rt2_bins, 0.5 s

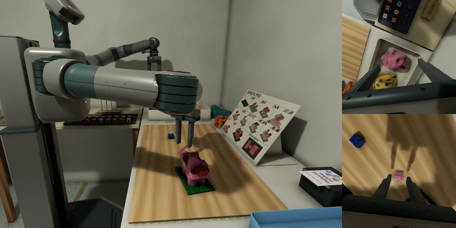R 551 -197 64, 0 0 -100, 58 -81 0, 50. L 539 480 291, 0 0 -100, -35 94 0, 128. Base. Camera 279 -931 429, 26 92 -28, 96 -27 2

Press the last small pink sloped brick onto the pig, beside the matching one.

0 128 126 100 128 128 131 155 128 128 128 128 128 128 0 128 128 128
